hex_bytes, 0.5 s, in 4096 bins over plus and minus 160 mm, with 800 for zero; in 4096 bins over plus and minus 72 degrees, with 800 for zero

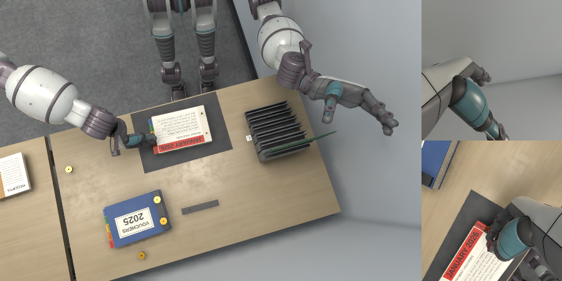R -211 1110 222, 81 57 16, -55 82 -15, 0, tips 22 55 149, 30 69 152, 6 72 153. L 339 665 174, -7 -56 -83, -100 -2 10, 119, tips 21 14 152, 30 -130 154, 6 -130 154. Base. Camera 1189, 1 98 19, 100 -1 0

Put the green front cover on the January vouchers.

905569897970861657EC17E76C38698078998497F183A828800800800800800800000800800800800800800800800800800800800
